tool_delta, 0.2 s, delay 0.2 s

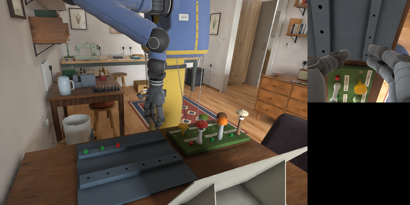R 13 391 758, -2 100 7, -43 -7 90, 36, tips 0 -30 176, 15 29 178, -15 29 178. Base. Camera 1293, 1 36 93, 100 -3 0

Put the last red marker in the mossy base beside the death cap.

R595527526498500504501t500500500i500500500m500501500
